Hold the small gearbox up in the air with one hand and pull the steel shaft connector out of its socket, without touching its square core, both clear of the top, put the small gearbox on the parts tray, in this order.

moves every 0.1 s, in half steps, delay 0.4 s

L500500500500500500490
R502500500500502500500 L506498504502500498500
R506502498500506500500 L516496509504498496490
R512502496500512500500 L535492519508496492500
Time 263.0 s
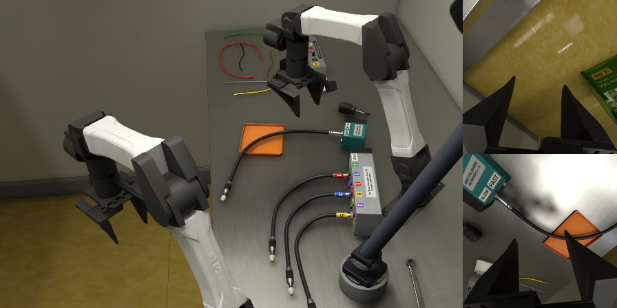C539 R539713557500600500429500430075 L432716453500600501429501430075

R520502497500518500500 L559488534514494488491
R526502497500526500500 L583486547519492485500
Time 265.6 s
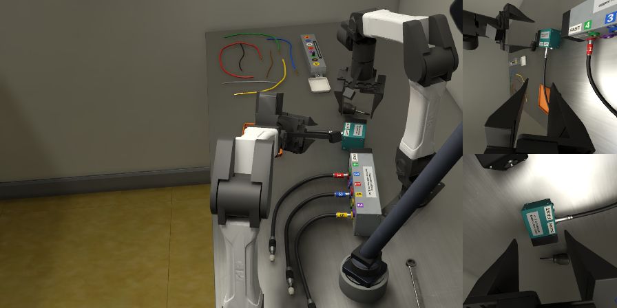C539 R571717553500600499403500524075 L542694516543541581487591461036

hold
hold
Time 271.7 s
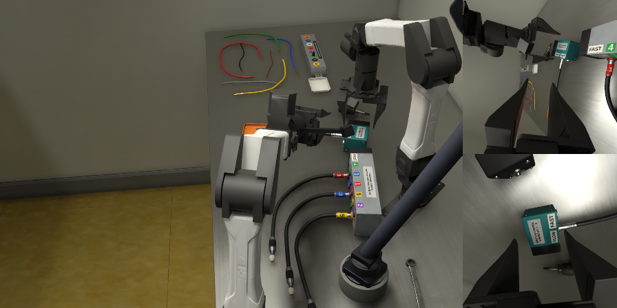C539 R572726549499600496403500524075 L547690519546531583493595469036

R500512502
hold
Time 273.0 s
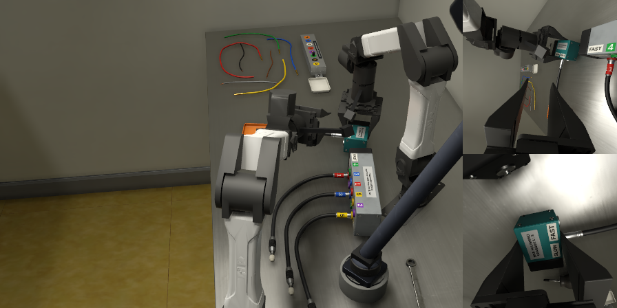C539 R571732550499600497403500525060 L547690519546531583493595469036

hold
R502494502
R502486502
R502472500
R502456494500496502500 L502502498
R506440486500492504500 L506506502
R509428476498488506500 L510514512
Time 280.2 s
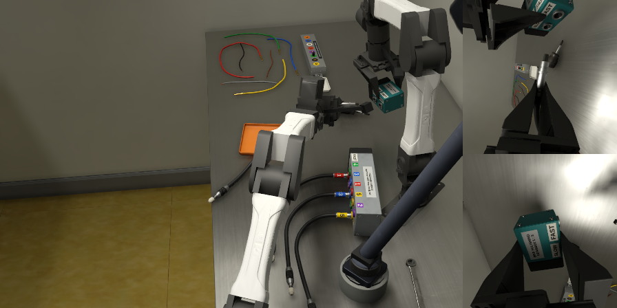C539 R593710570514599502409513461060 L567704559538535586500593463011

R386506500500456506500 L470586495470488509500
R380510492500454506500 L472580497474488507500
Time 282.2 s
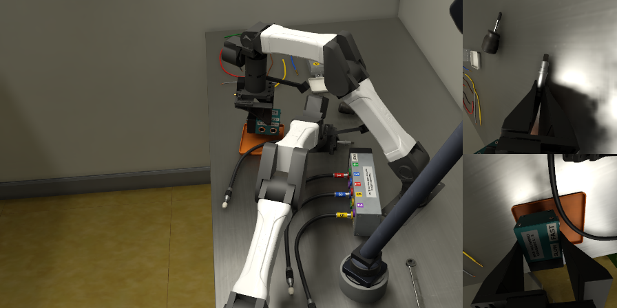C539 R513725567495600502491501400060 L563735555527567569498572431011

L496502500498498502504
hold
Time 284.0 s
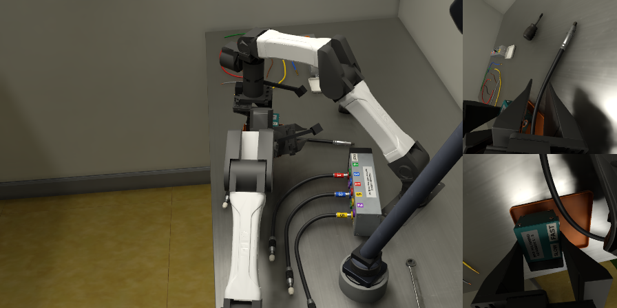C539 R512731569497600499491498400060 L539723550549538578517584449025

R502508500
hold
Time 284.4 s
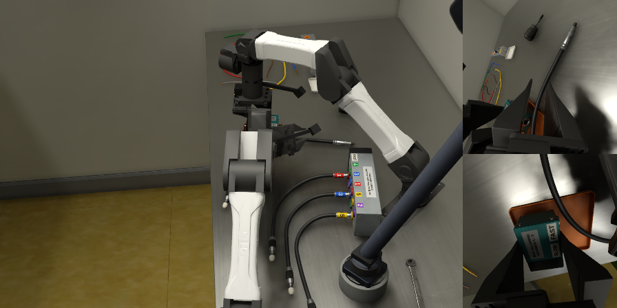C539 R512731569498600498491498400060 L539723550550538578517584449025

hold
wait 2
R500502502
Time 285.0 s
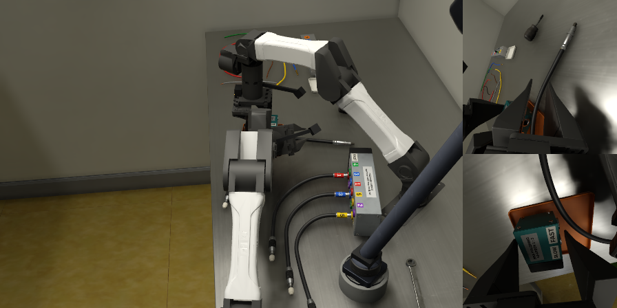C539 R513732569499600498491497400075 L539723550550538578517584449025

R506468498506500506500
R510450490508500508500
R527438481506500506500
R543434469
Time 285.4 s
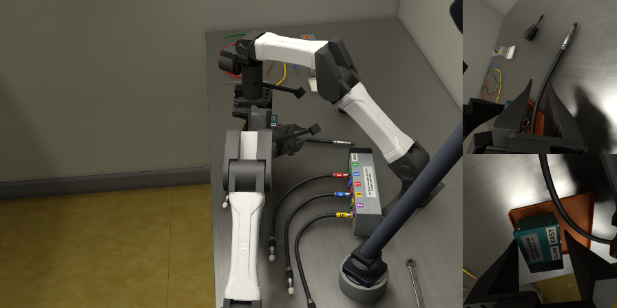C539 R513732569499600498491498400075 L539723550550538578517584449025

R551436460
R555442458
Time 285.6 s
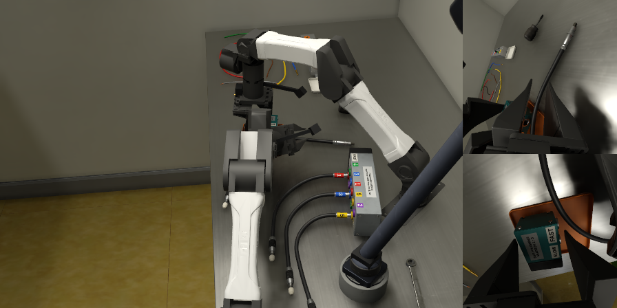C539 R513729569496600500491499400075 L539723550550538578517584449025

R547454466498500498500
R533470475
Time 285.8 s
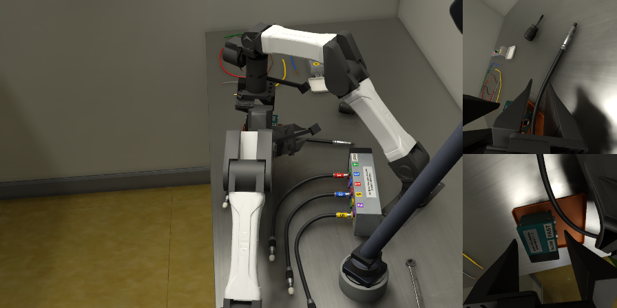C539 R516723566494600501491501400075 L539723550550538578517584449025

R519484485
R510492492500500498500
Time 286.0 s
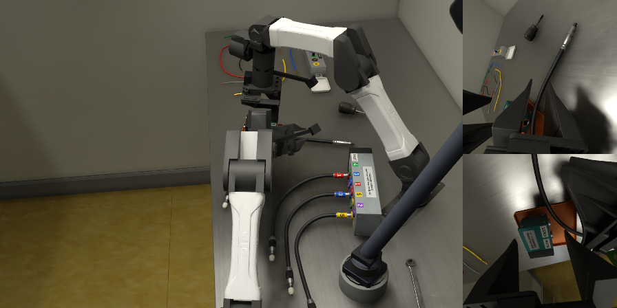C539 R520717563494600502491501400075 L539723550550538578517584449025

hold
hold
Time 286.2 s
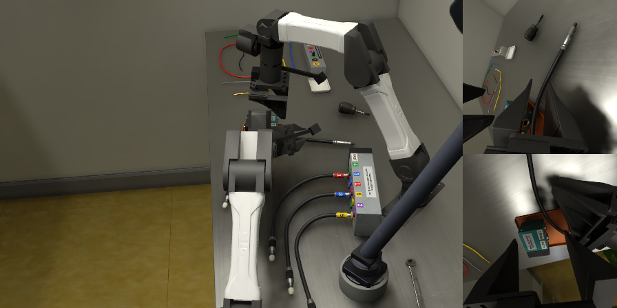C539 R524713560494600501491501400075 L539723550550538578517584449025

hold
hold
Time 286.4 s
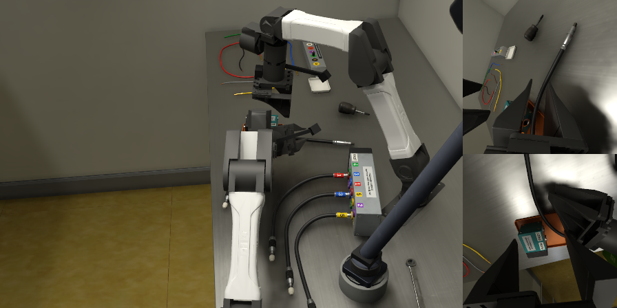C539 R526712559494600501491500400075 L539722550550538578517584449025

hold
hold
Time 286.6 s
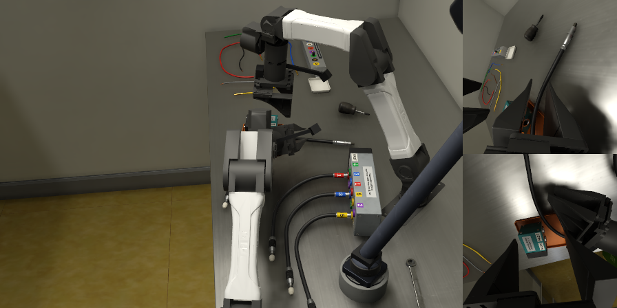C539 R526712559495600501491500400075 L539722550550538578517584449025

hold
hold
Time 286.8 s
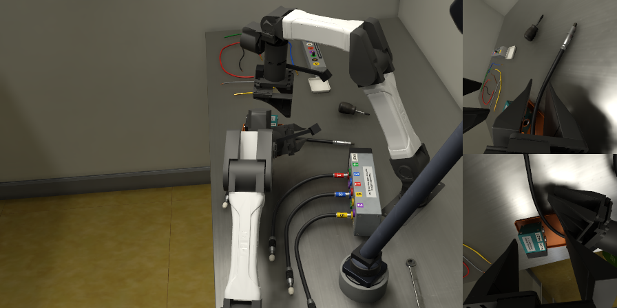C539 R526712559495600501491500400075 L539722550550538578517584449025

hold
hold
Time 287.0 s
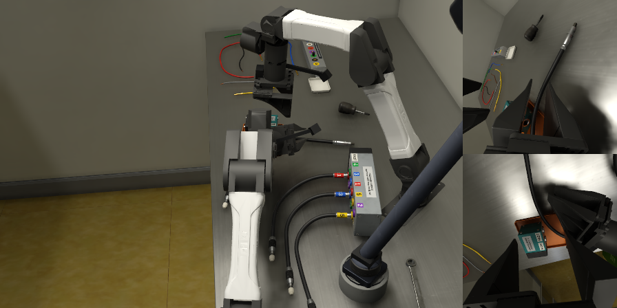C539 R526712559495600501491500400075 L539722550550538578517584449025

hold
hold
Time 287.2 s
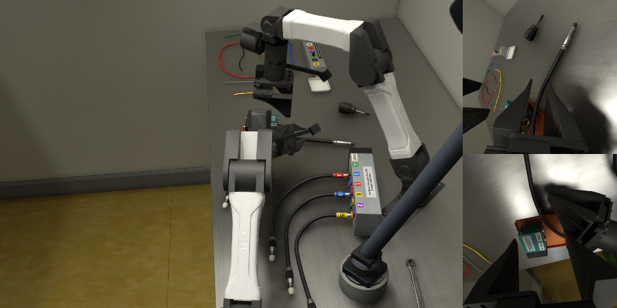C539 R526712559495600501491500400075 L539722550550538578517584449025

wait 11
R502498500
done
